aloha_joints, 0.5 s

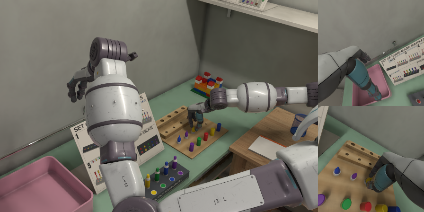R joints 49 49 -56 95 24 -63 62, 722 -322 55, -1 0 -100, 97 -26 0, 6, tips 21 38 153, 24 75 155, 8 54 93. L joints 67 44 -28 103 47 -96 29, 752 316 465, 0 0 -100, -100 0 0, 119, tips 22 14 152, 30 -130 154, 6 -130 154. Torso joints 541. Base. Camera 22 889 1050, 52 -67 -54, -77 -64 6
[1.168, 0.767, -0.486, 1.806, 0.814, -1.682, 0.514, 1.00, 0.022, 0.014, 0.152, 0.030, -0.130, 0.154, 0.006, -0.130, 0.154, 0.856, 0.854, -0.971, 1.653, 0.422, -1.092, 1.088, 0.05, 0.021, 0.038, 0.153, 0.024, 0.075, 0.155, 0.008, 0.054, 0.093, 0.541, 0.000, 0.000, 0.000]

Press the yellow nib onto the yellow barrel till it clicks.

[1.168, 0.767, -0.486, 1.806, 0.814, -1.682, 0.514, 1.00, 0.022, 0.014, 0.152, 0.030, -0.130, 0.154, 0.006, -0.130, 0.154, 0.853, 0.851, -0.971, 1.648, 0.417, -1.088, 1.090, 0.00, 0.022, 0.047, 0.152, 0.025, 0.064, 0.153, 0.008, 0.054, 0.091, 0.541, 0.000, 0.000, 0.000]
